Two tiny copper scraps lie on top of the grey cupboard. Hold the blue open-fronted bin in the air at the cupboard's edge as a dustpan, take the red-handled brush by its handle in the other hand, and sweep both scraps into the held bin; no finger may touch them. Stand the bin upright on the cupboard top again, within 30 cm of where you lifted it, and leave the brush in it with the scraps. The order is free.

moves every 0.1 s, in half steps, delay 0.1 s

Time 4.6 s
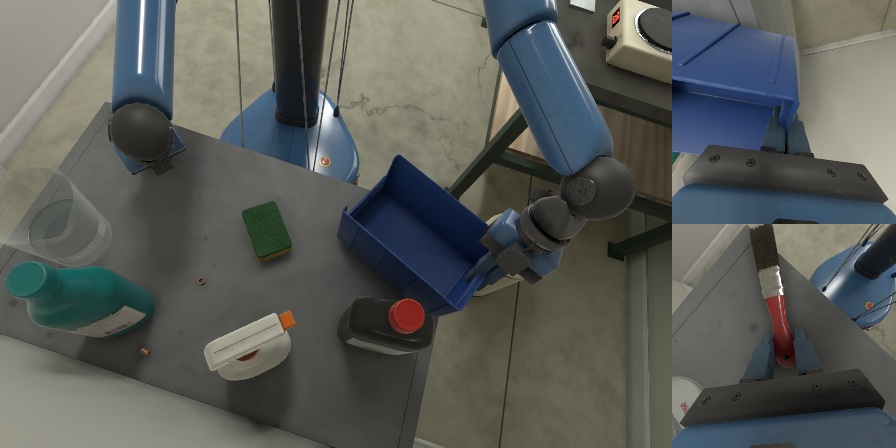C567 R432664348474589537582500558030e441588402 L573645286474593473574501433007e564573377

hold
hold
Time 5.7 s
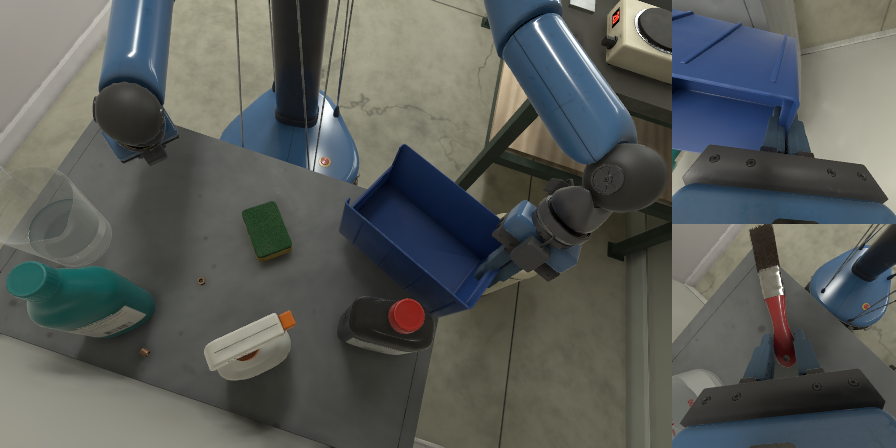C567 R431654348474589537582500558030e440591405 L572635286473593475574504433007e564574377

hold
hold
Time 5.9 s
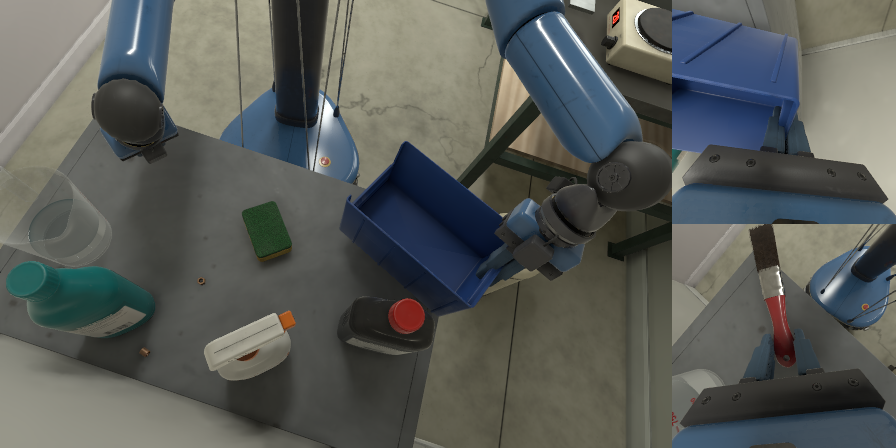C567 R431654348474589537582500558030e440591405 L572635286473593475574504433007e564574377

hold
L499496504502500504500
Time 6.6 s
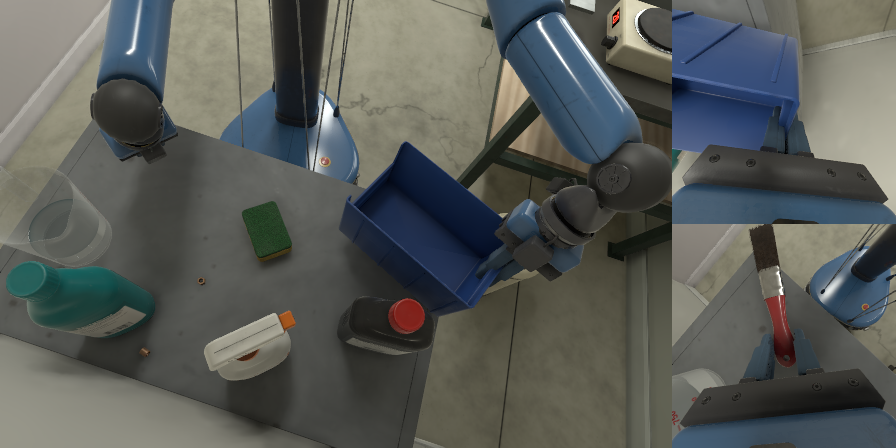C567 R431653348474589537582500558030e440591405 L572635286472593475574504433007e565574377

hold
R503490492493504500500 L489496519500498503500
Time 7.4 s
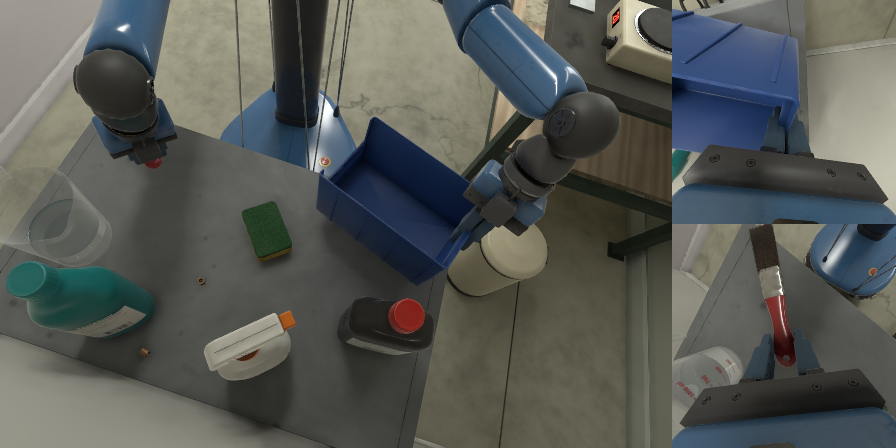C567 R436646338481597517587508548030e440592407 L562636303474592470580503439007e556593397

R533436425447522488500 L442502599503488502500
R534432423447522488500 L442500599502488504500
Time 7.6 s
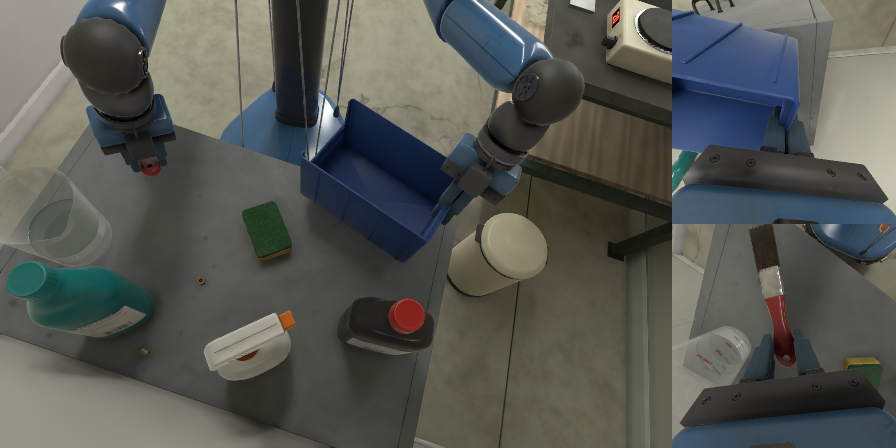C567 R440637327487599494592514536030e441594410 L554636316476592469583502445007e550602413

R534432423448522489500 L442498599502490504500
R533432425448522489500 L444496600502490501500
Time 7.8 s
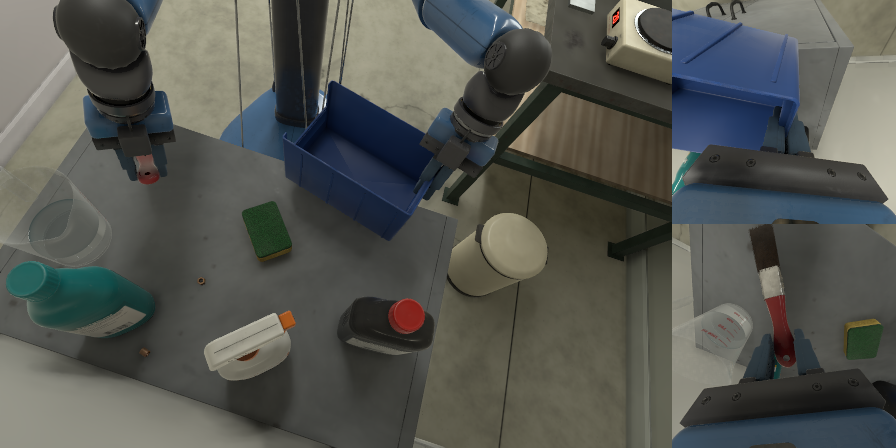C567 R444630319490596476595516525030e442594410 L548636327477592467586503449007e547606424

R532432427447520488500 L444498600502488501500
R530430425447520488500 L442502599502488504500
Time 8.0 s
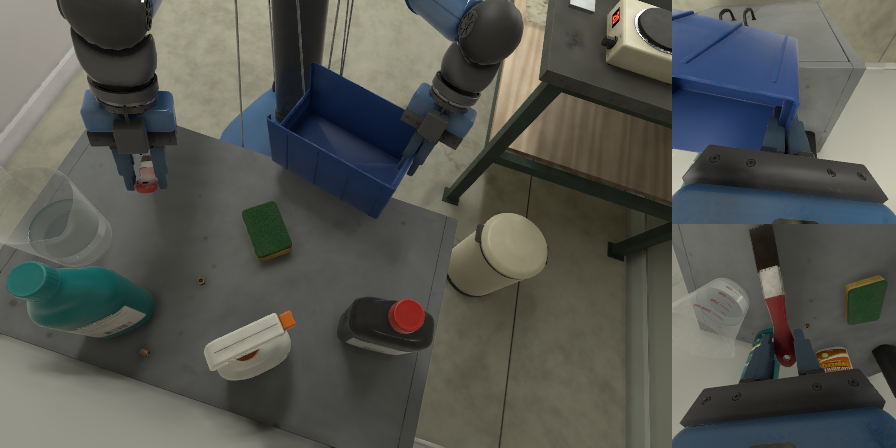C567 R448623310492590458598516514030e443594411 L542636338480592467588502453007e544608436

R527430426447522488500 L439506596502490504500
R529430427447520488500 L435516591502490504500
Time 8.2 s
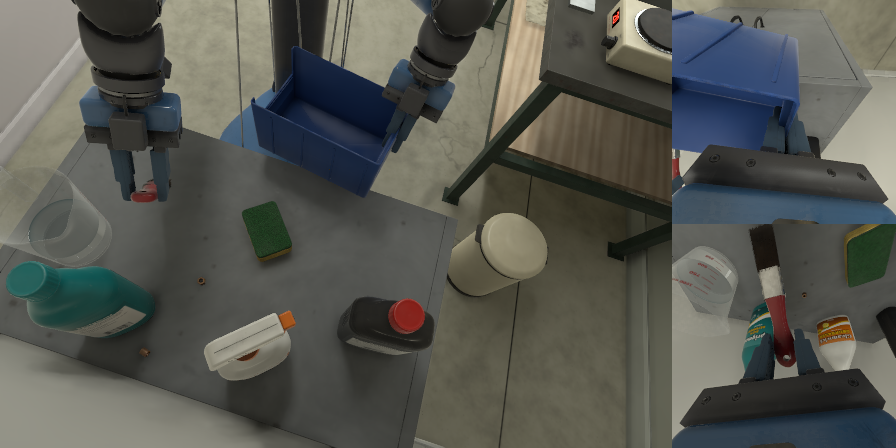C567 R451615302492581441599513503030e444594411 L535636348481592466590503457007e543608447

R529430430448520489500 L434528583502488504500
R525436439454518491500 L431544566502488504500
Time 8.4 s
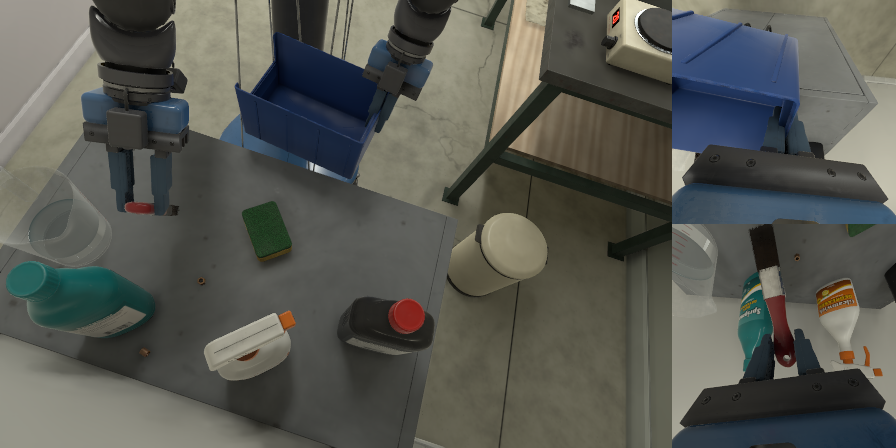C567 R453609296491571430600509496030e445594411 L530638356482592465592503460007e543608453

R520446450462516491500 L432556549502488504500
R516462462472512494500 L444552528502490504500
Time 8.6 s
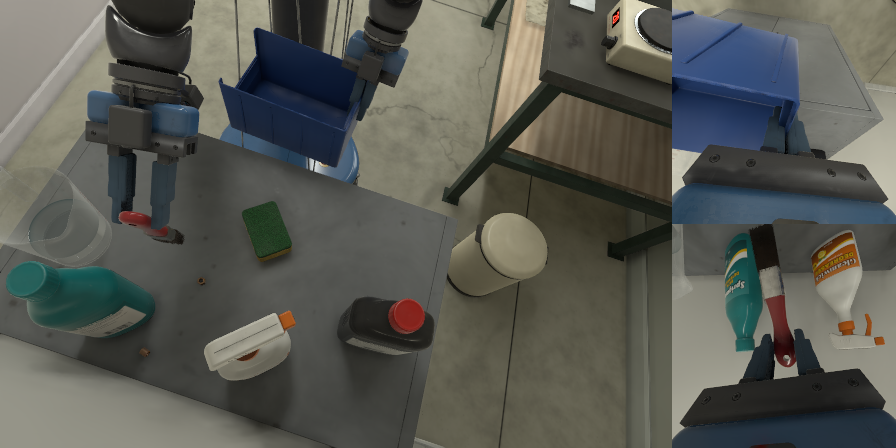C567 R456602289488558420599504487030e447593410 L523643363484592464594502465007e546606461

R509476474482508497500 L460538510502494504500
R504488488491504498500 L477520501
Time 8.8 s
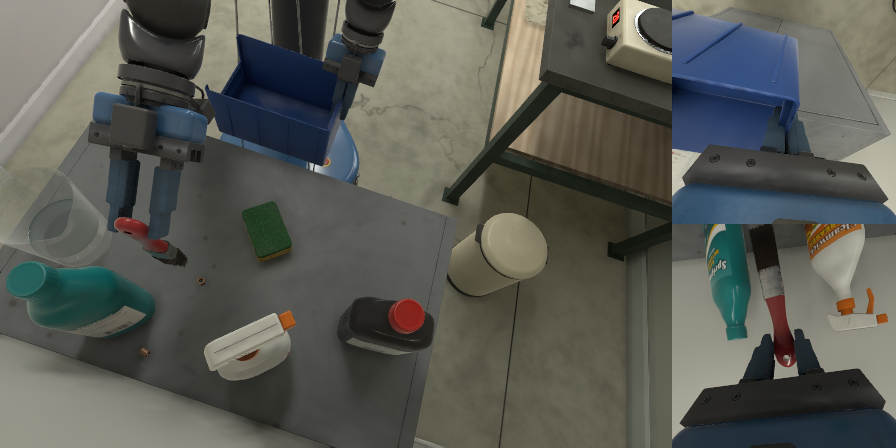C567 R458598285485549414598499482030e448592409 L516649367486592463595502470007e549606464

R502496497 L492506501
hold
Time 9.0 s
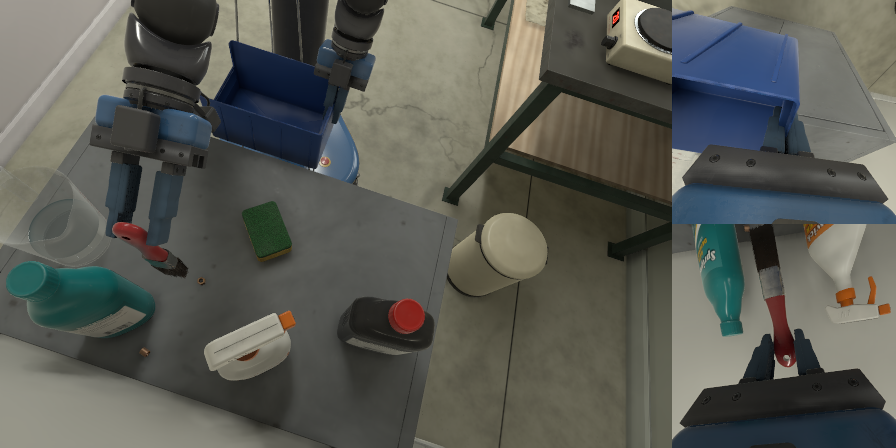C567 R459596283484546413598498481030e449592408 L514652367486592464595503470007e550606463

hold
L499496502
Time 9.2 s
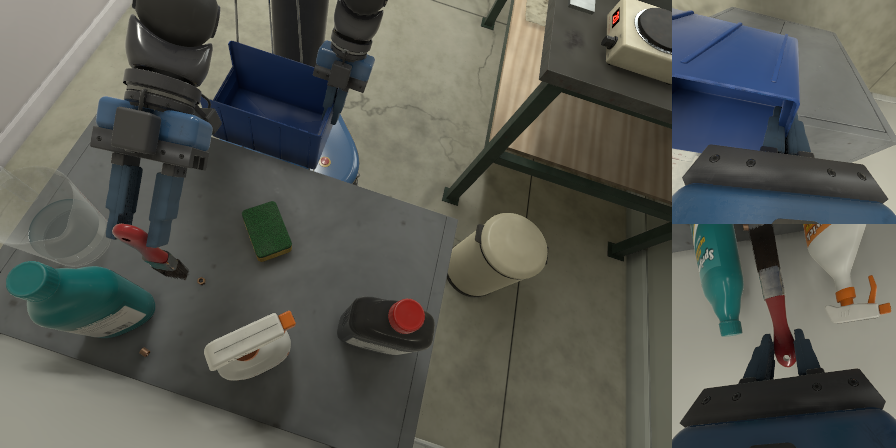C567 R459596283484546413598498481030e449592408 L514652367486592464595503470007e550606463

hold
hold
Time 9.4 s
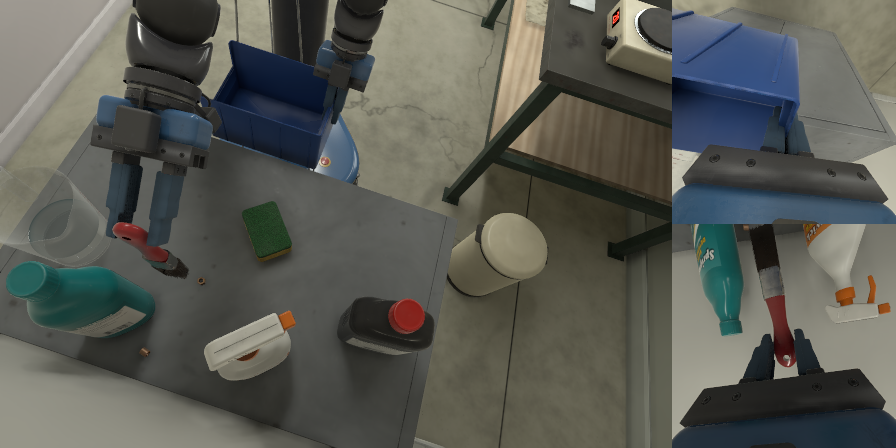C567 R459596283484546413598498481030e449592408 L514652367486592464595503470007e550606463

L498496503
hold
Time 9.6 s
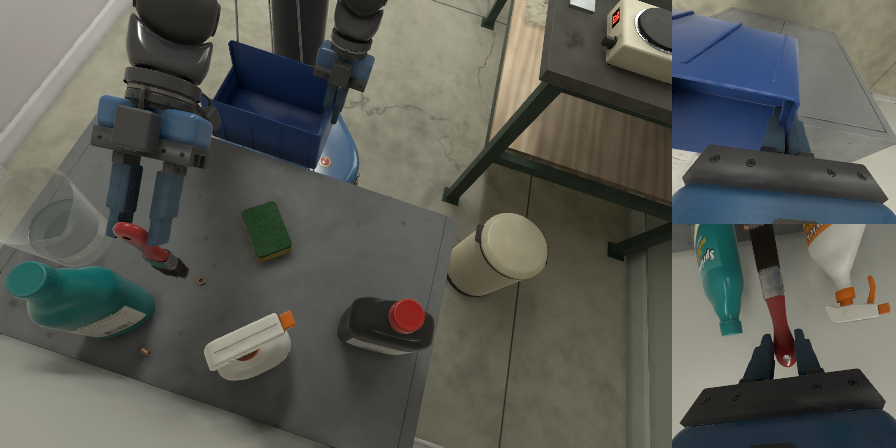C567 R459596283484546413598498481030e449592408 L514652367486592464595503470007e550606463

R499498502497500500500
hold
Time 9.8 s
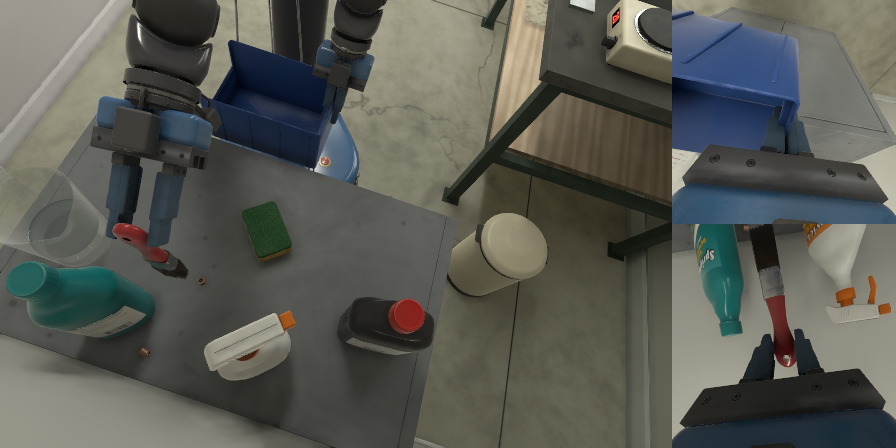C567 R459596283484546413598498481030e449592408 L513652367486592464595503470007e550606463

hold
R500500500 L500500500
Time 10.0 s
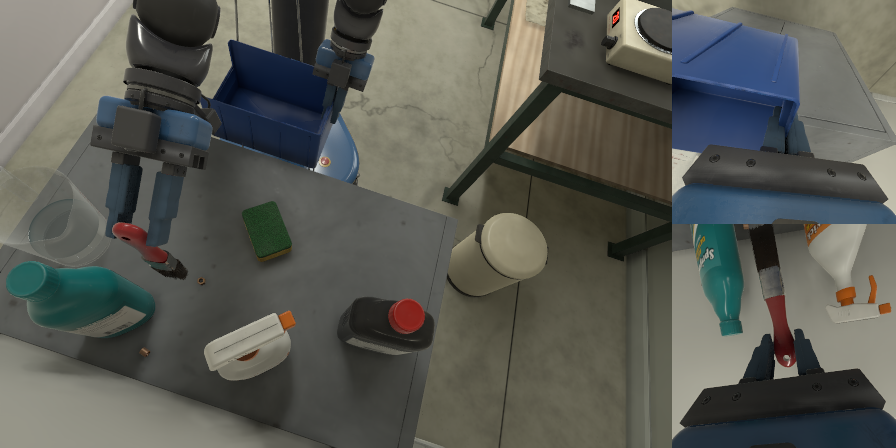C567 R459596283484545412598498481030e449592409 L513652367486592464595503470007e550606463

R500510500e500512500 L500508500e502512501
R499526502e500528500 L499524502e502528501
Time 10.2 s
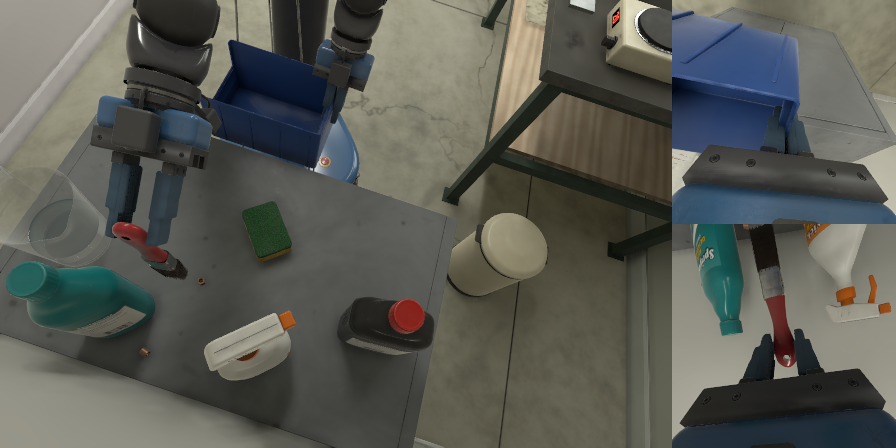C567 R459596283484545412598498481030e449593409 L514652367486592464595503470007e550607463

R500542503e499540502 L499538502e502538501
R502550501e499542502 L499548502e502540501
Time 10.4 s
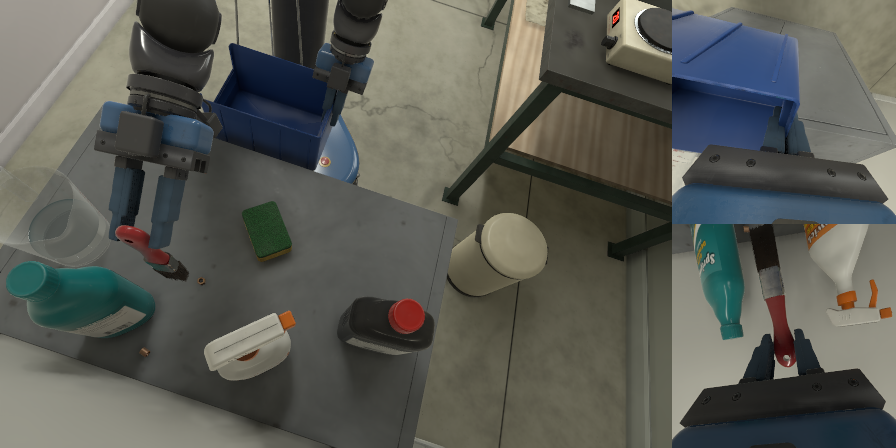C567 R459600283484545412598498481030e449597409 L514656367486592464595503470007e550611463

R500546500e500542500 L499544502e502540501
R500540500e500540500 L499540502e502540501
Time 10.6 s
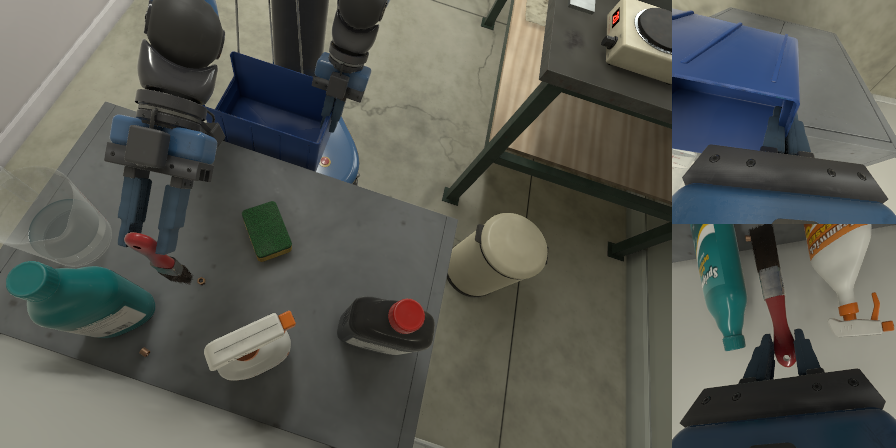C567 R459605283484545412598498481030e449600409 L513660367486592463595503470007e550613463

R499536502e498540499 L499534502e502540501
R500536503e500540500 L499534502e502540501
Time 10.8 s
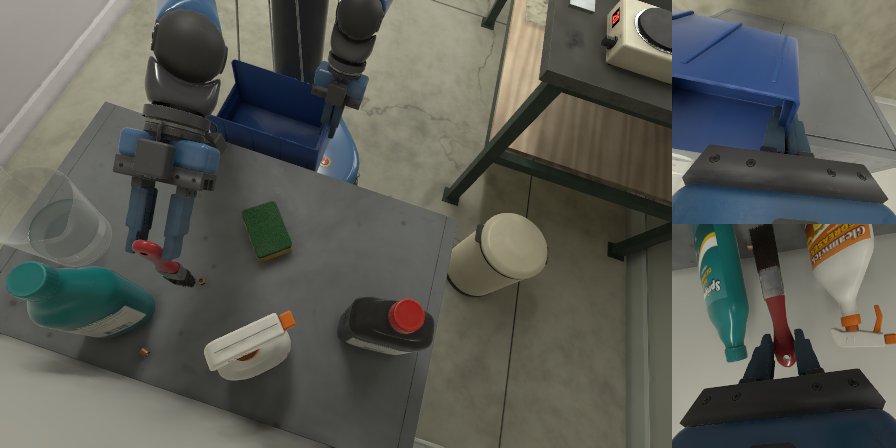C567 R459610283484545412598498481030e449604409 L513665367486592464595503470007e550618463

R500538503e500540500 L499536502e502540501
R502538501e501540498 L499536502e502540501
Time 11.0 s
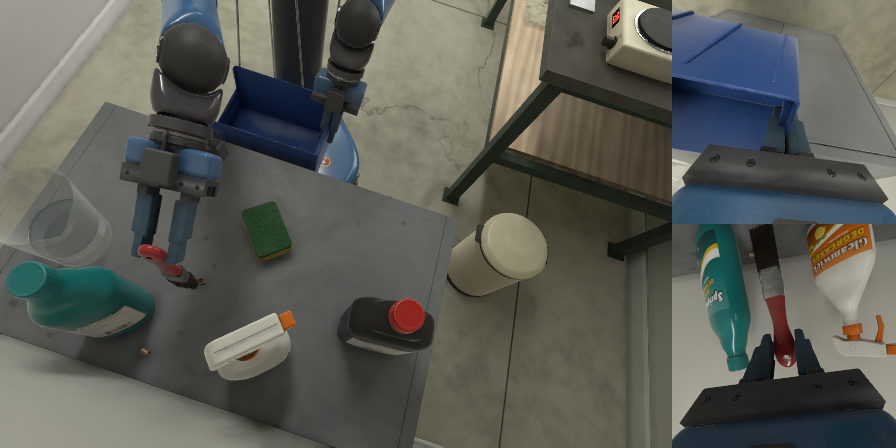C567 R459614283484545412598498481030e449609409 L513670367486592463595503470007e550622463

R500532500e500538497 L499530502e500540500
R500520500e501532496 L499518502e500534500
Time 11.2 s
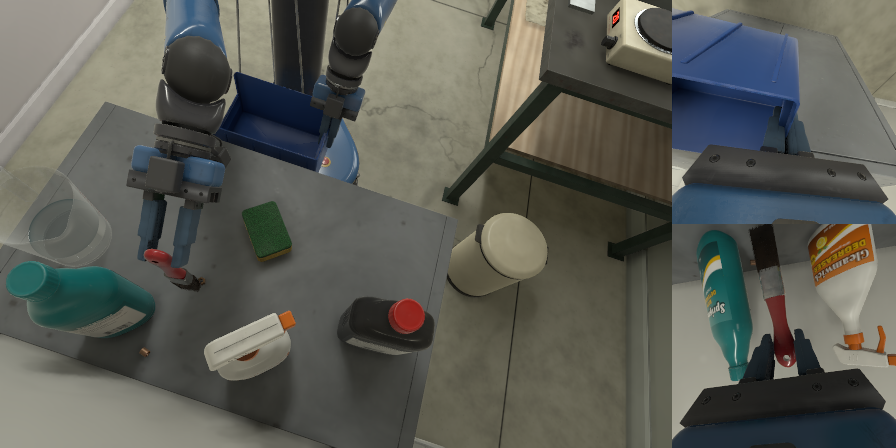C567 R459618283484545412598498481030e449613409 L513674367486592463595503470007e550626463

hold
L500498500
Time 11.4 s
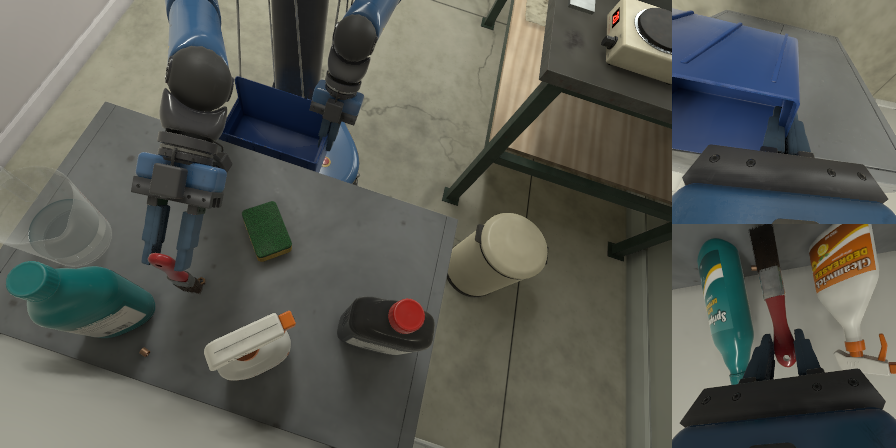C567 R459621283484545412598498481030e449617409 L513677367486592464595503470007e550630463

hold
hold
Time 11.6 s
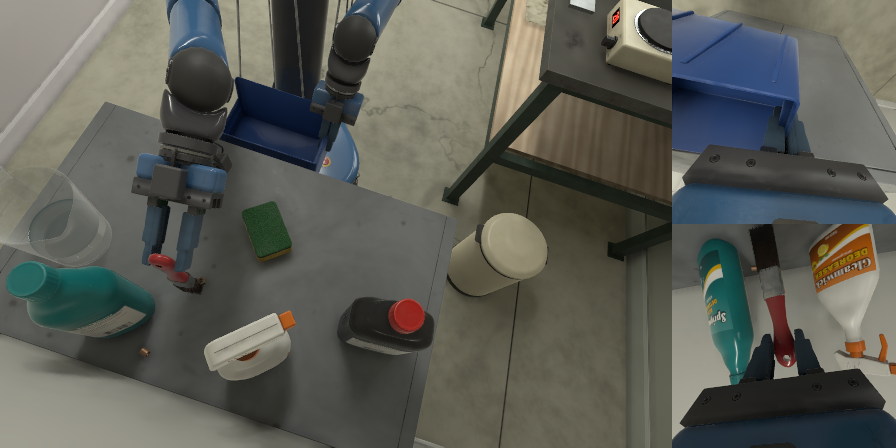C567 R459621283484545412598498481030e449617409 L513677367486592464595503470007e550631463

hold
R500516500 L498500496
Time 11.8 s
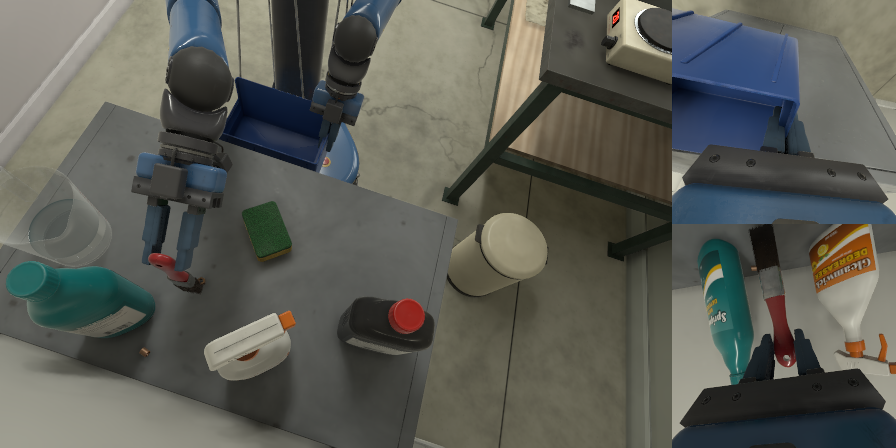C567 R459621283484545412598498481030e449617409 L513677367486592464595503470007e550631463

R502532501502498501500 L497502490
R503530512 L497502488499500504500
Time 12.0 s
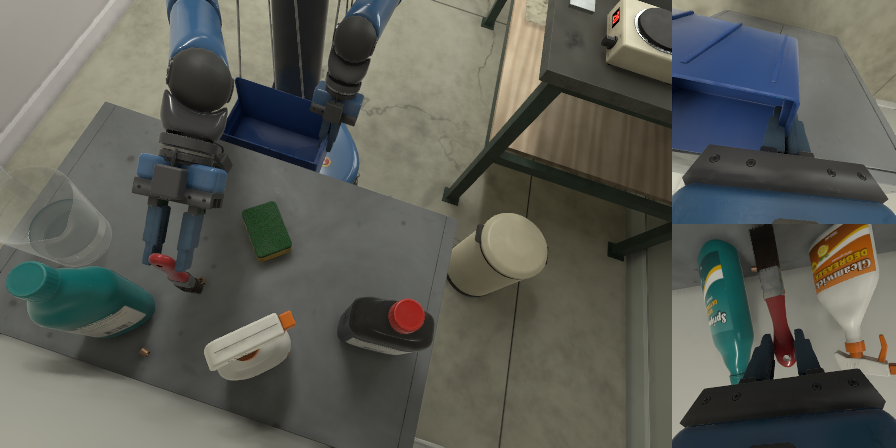C567 R459624283484545412598498481030e449618410 L513677366486592464595503470007e550631462

R505516524 L497502490
R507506538
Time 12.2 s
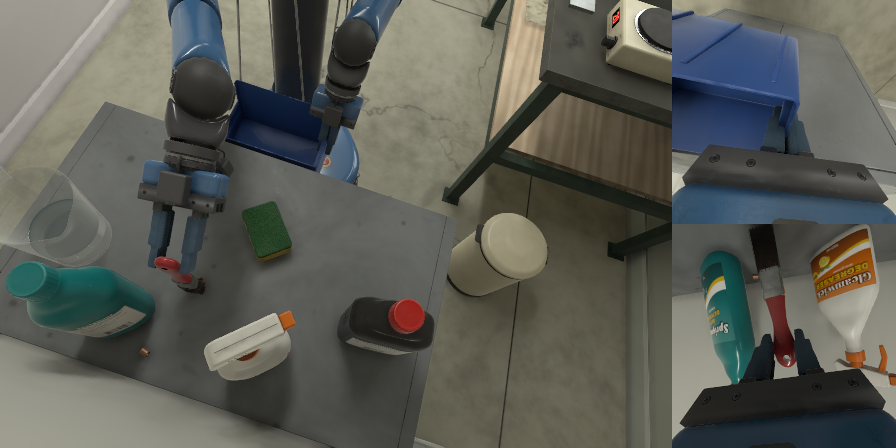C567 R459626284484546413598498482030e449618410 L513678365485592463595503470007e549631462

R509500549
R512498561 L499496502
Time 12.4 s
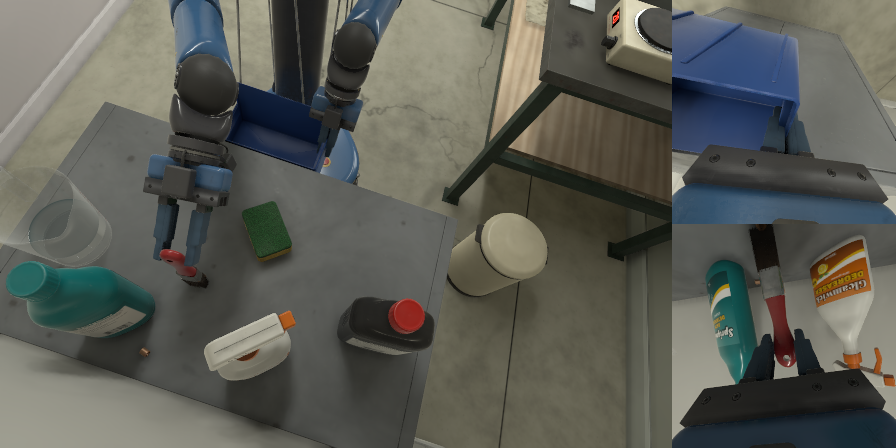C567 R460627287484546413598498482030e449620414 L513678365485592463595504470007e549631461

R514498572500502500500
R514500575
